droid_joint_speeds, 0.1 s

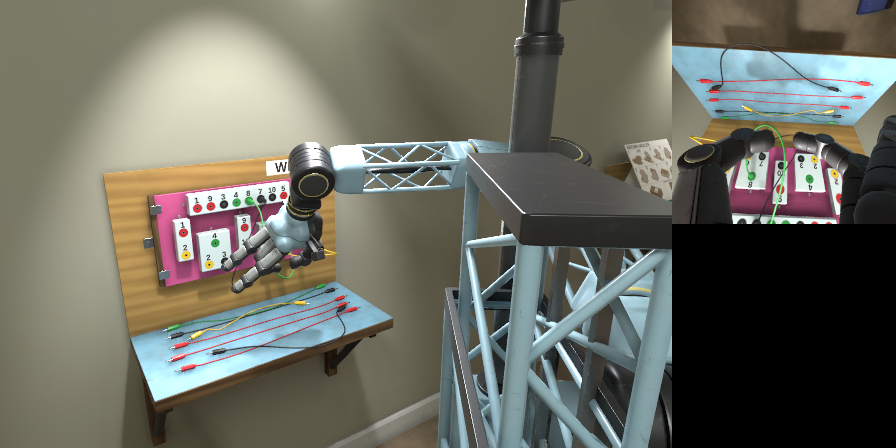R joints -86 68 99 110 -94 79 -20, -500 467 953, -32 39 -86, -76 -65 -1, 21, tips 0 -23 158, 30 125 157, 0 21 161, -30 125 157. Torso joints 336. Base. Camera -245 -458 1342, -14 95 -29, 99 14 -1

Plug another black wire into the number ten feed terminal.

[0.04, 0.01, 0.00, 0.02, 0.00, 0.00, 0.08, 0.86, 0.000, 0.000, 0.000, 0.000, 0.000, 0.000, 0.000, 0.000, 0.000, 0.000, 0.000, 0.000, 0.000, 0.000, 0.000, 0.00]
